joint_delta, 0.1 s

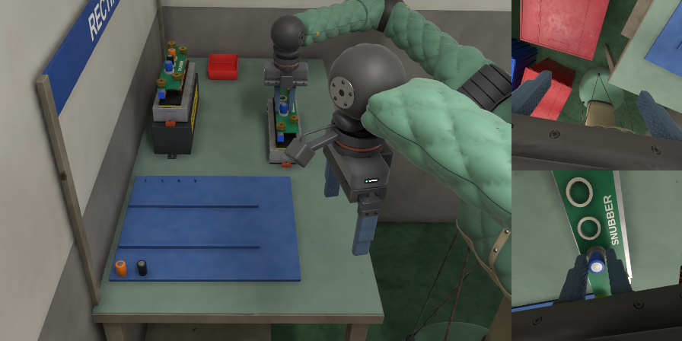R joints 132 91 -120 131 -83 99 -38, 504 -495 124, 0 0 -100, -98 20 0, 24. L joints 134 50 -104 114 -57 97 -117, 606 208 369, 0 0 -100, 0 -100 0, 110. Torso joints 516. Base. Camera 853 729 876, -17 -77 -61, -98 21 2

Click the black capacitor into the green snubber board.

R504498510498510510501500 B500500500
